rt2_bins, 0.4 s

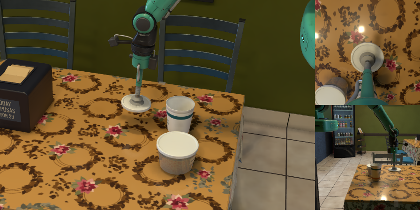R 592 21 93, 7 1 -100, 1 -100 -1, 0. Camera 276 1352 949, 16 -83 -53, -98 -21 4

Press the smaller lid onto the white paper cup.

0 95 133 181 129 119 128 255
